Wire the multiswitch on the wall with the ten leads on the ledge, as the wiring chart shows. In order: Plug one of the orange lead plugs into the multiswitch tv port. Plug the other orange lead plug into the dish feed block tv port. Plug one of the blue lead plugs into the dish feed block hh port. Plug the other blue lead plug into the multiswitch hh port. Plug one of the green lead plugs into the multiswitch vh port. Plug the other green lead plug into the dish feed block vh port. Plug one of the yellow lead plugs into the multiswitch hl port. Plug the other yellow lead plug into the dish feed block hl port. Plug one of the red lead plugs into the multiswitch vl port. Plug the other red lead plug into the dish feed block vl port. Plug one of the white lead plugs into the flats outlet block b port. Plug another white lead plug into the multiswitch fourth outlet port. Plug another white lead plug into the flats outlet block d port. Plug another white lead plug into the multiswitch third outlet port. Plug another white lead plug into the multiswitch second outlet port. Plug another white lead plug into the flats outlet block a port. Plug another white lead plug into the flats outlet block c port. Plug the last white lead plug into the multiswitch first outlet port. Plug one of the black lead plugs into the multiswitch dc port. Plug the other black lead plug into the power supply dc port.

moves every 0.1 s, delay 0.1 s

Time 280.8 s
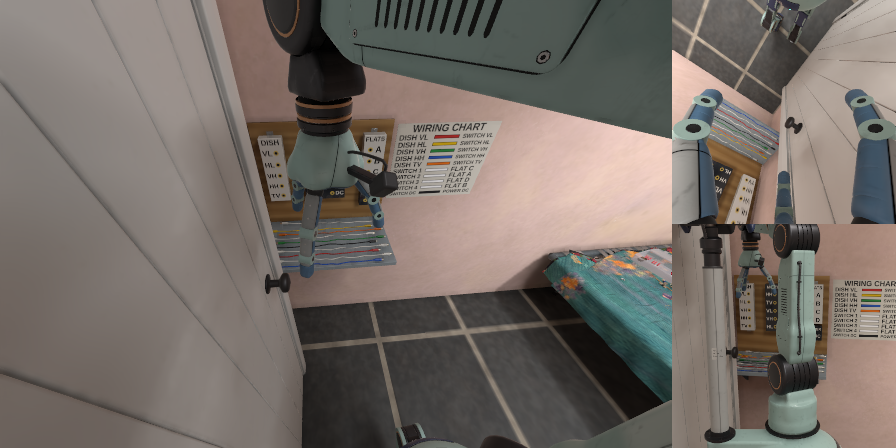C541 R497558316500600499402500480142t500418647i571541647m429541647e552510250 E488541

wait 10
B502498501
B509494504
B518488508
B527482512
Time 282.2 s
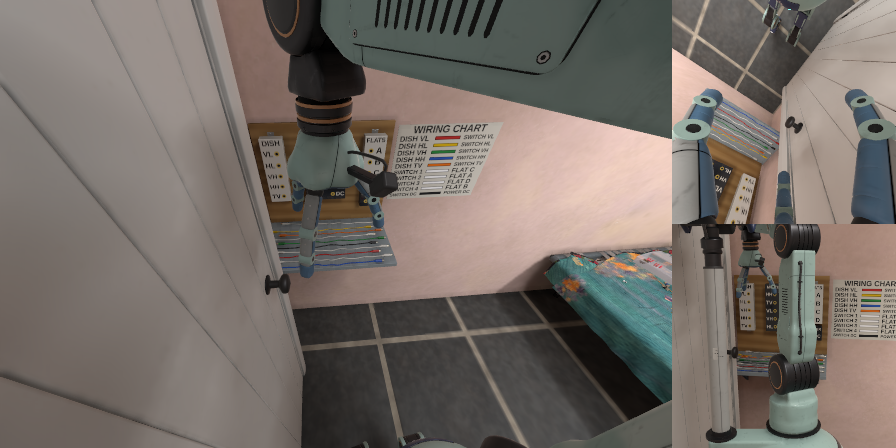C541 R497557316500600500402500480142t500418647i571541647m429541647e553509251 E488541

B535477516
B542473519
B547470521
B550468522
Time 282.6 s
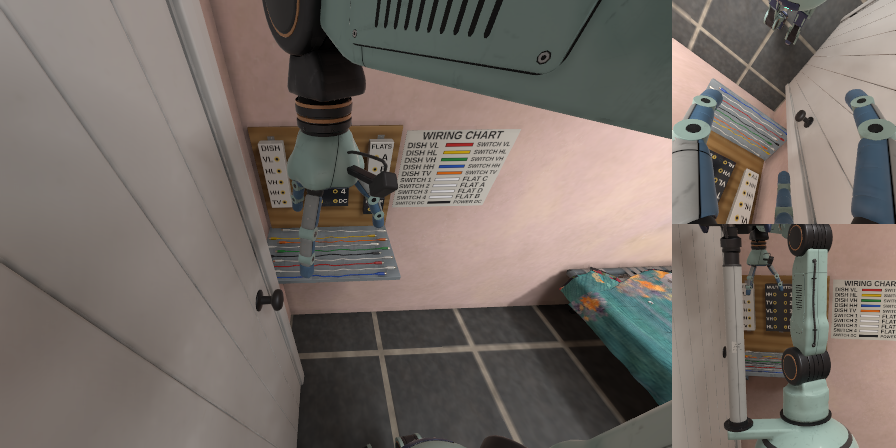C541 R497558316500600500402500480142t500418647i571541647m429541647e552510250 E488541

B552467523
B554466524
B551467523
B549468522
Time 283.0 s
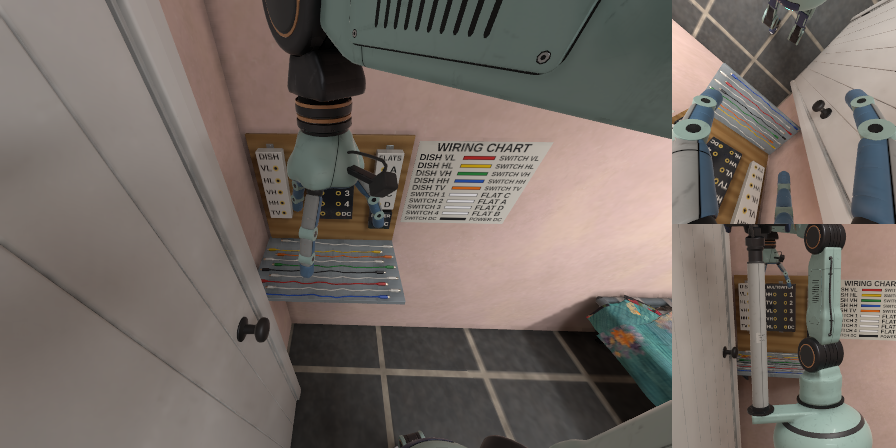C541 R497558316500600499402500480142t500418647i571541647m429541647e552510249 E488541

B544471520
B538475517
B532480514
B524485511
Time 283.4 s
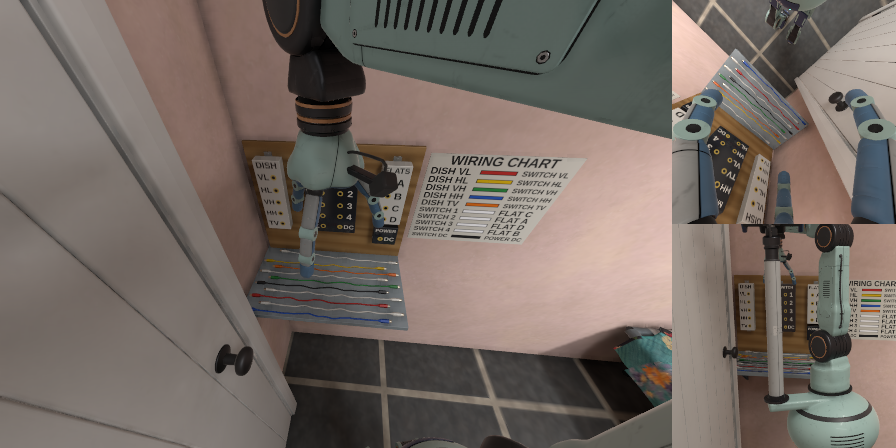C541 R497558316500600499402499480142t500418647i571541647m429541647e552510249 E488541

B515490507
B507495503
hold
hold
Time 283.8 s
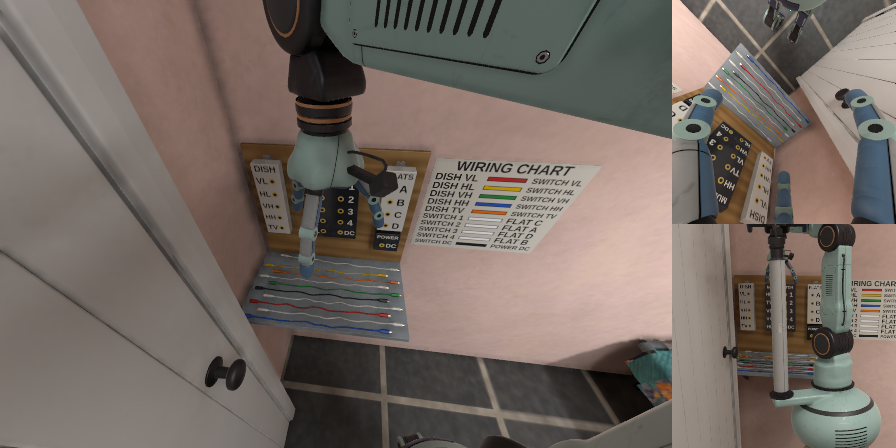C541 R497558316500600499402499480142t500418647i571541647m429541647e552510249 E488541

hold
hold
hold
hold
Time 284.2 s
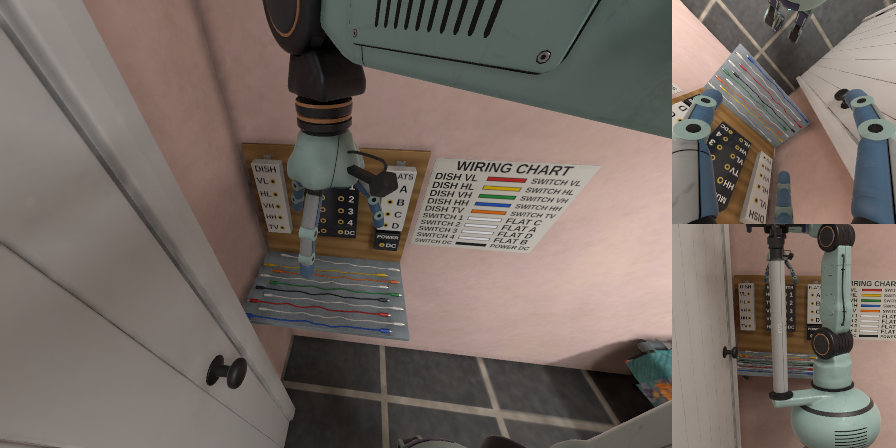C541 R497558316500600499402500480142t500418647i571541647m429541647e552510250 E488541

hold
E494501
E476506
E456510
E448512
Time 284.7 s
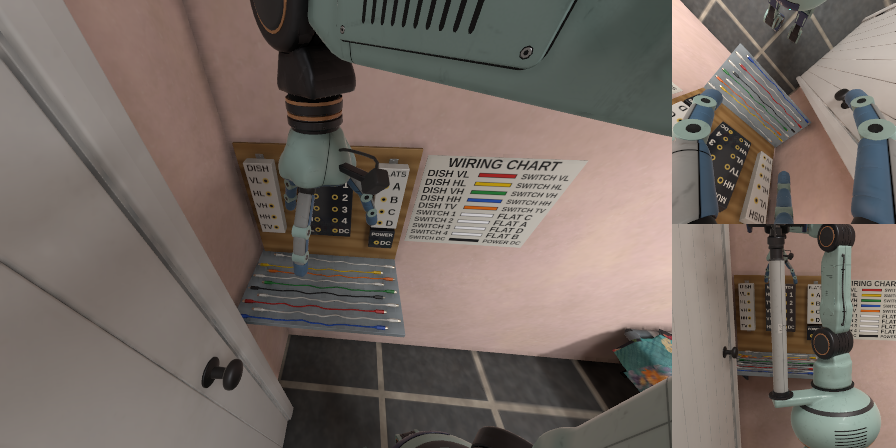C542 R490557315500600499404500472142t500418647i571541647m429541647e551509254 E483542

E460509
hold
hold
hold
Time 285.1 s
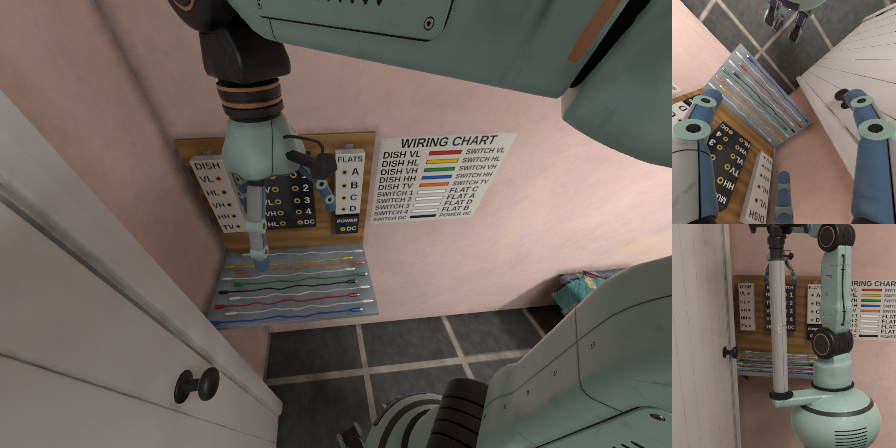C544 R479557313500600499409500459142t500418647i571541647m429541647e547509261 E475543

hold
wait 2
R501503503500500499500t500504500i496498500m504498500
R503509507501501498500t500512500i490494500m510494500
R507521515501502495500i490494500m510494500
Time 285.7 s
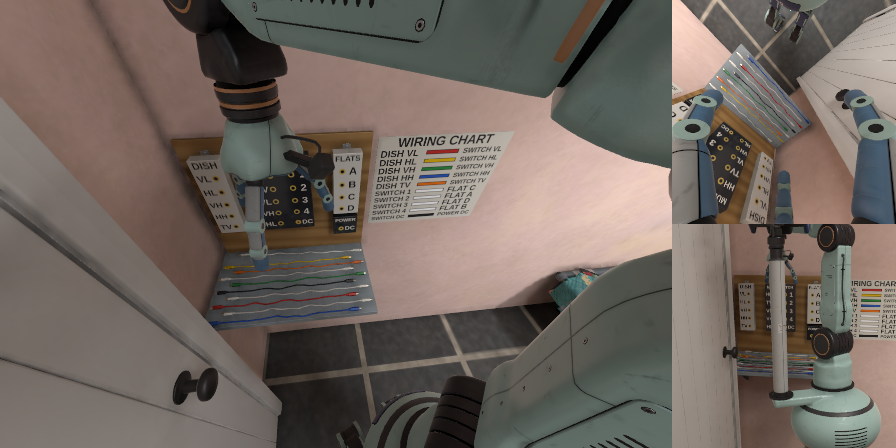C544 R479558315501600500409501459138t500423647i566538647m434538647e546509261 E475543

R510532522502503492500t500510499i491495499m509495499
R512539526503504491500t500507500i491495500m509495500
R514543528503504491500t500506500i490495500m510495500
R515545528503504490500t500505500i490494500m510494500
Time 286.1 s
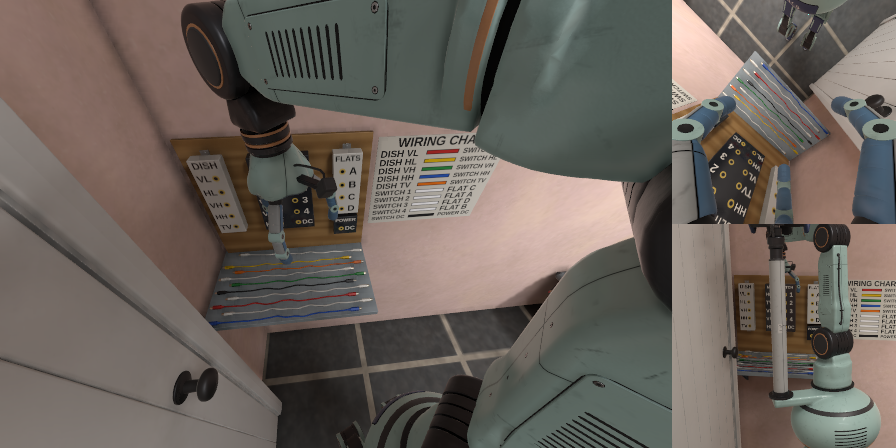C544 R485575326514599502408514464112t500435647i554532647m446532647e541509266 E475543

R515545528503504490500t500506500i490494500m510494500
R515545528503503491500t500507500i490494500m510494500
R515544528503503491500t500508500i490494500m510494500
R516545528504504491500t500508500i490494500m510494500
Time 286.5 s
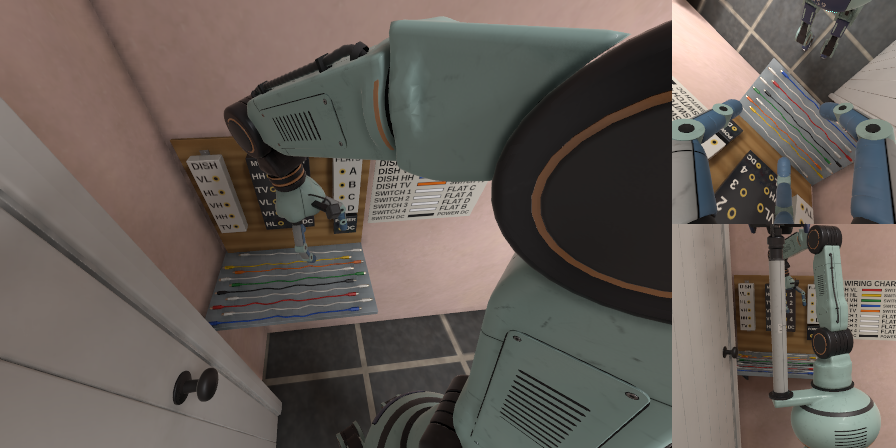C544 R492595338528596504409528470088t500443647i543525647m457525647e533512275 E475543

R516545527504504491500t500509500i490494500m510494500
R516545527503503491500t500509500i489494500m511494500
R516545527503503491500t500509500i489494500m511494500
R517546527504503491500t500512500i489494500m511494500
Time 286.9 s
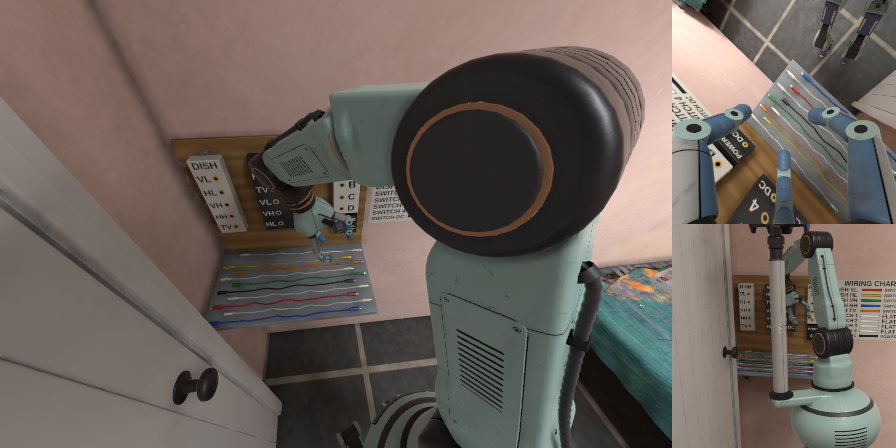C544 R500614350541591505412542476062t500453647i531518647m469518647e524518287 E475543

R517545527504503491500t500512500i489494500m511494500
R517544527503503492500t500512500i490494500m510494500
R517545527503502492500t500512500i495497500m505497500
R518546526504502492500t500512500i496498500m504498500
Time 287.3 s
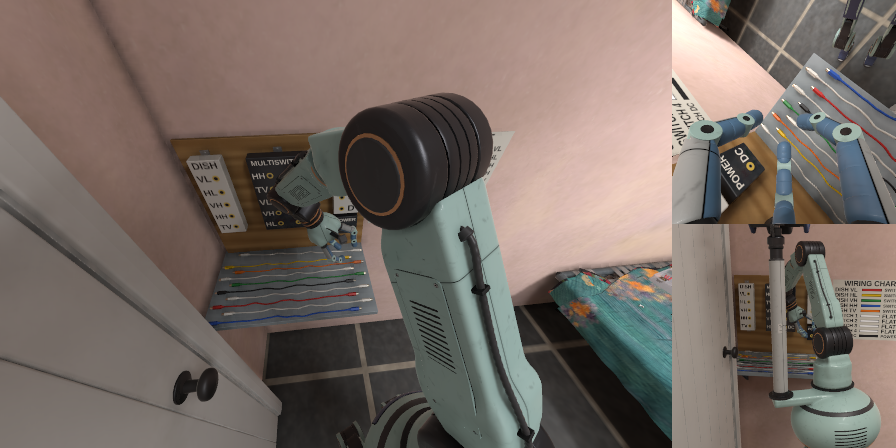C544 R508634362553584507418554482036t500468647i520511647m480511647e516528302 E475543

R517546526504503492500t500507500i498499499m502499499
R518546526504503492500t500507497i488493495m512493495
R518545525504502492500t500505500i499499500m501499500
R517542522504501493500t500507498i492495497m508495497
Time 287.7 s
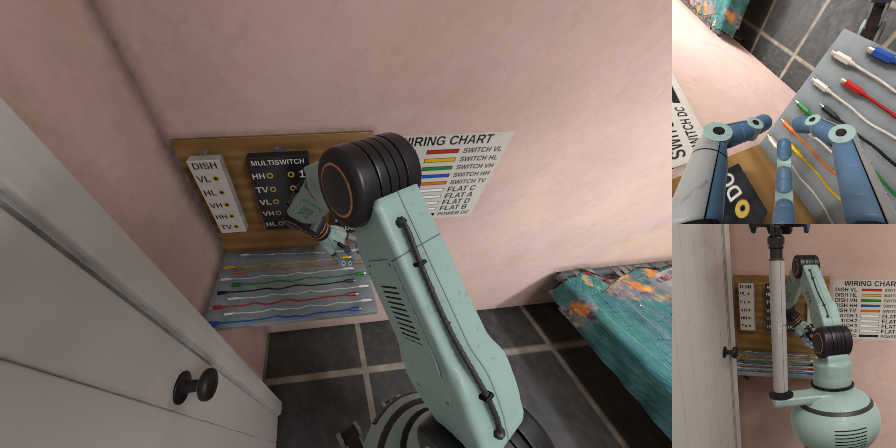C544 R517654373564577508424564488018t500478645i513508645m487507645e510544316 E475543

R514537518504501495500t500513495i487493492m513493492
R508526512503501497500t500500501i504502501m496502501
R504515506
R501507502501500499500
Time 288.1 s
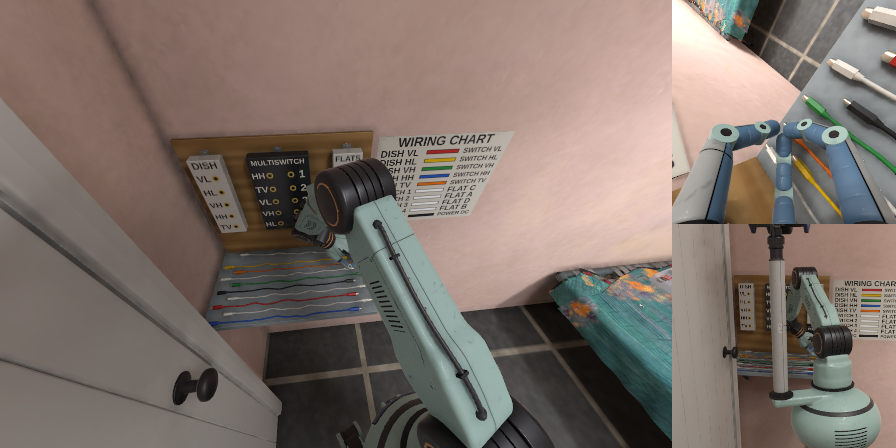C544 R522666378568573509428569492015t500482646i512507644m488507644e508554324 E475543

hold
hold
hold
R501502504500499500500
R503505508500498500500
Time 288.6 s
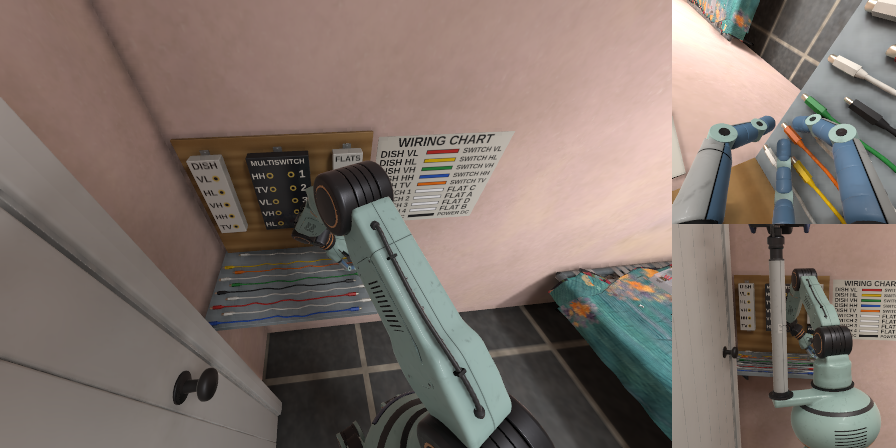C544 R522667378569572509428569492024t500480647i517510646m483510646e507555324 E475543

R502507508
R501508505
R499508502
R496506500
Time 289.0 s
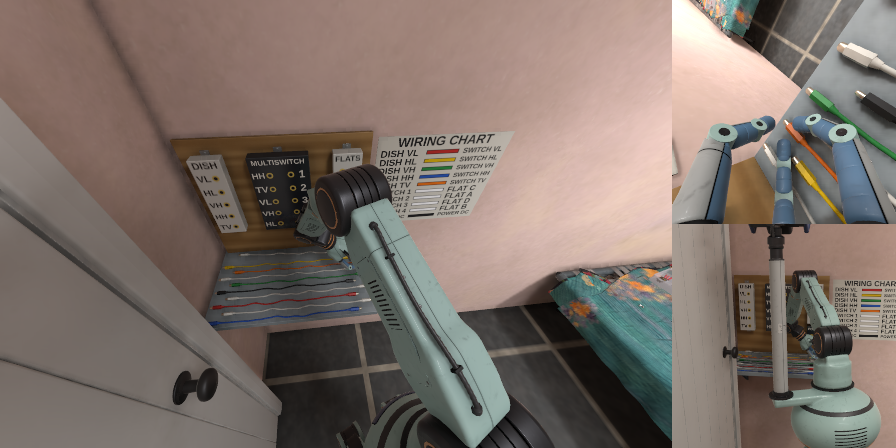C544 R522670381568572510428569491024t500480647i517510646m483510646e507558326 E475543

R494503499
R494501499
R496500500
hold
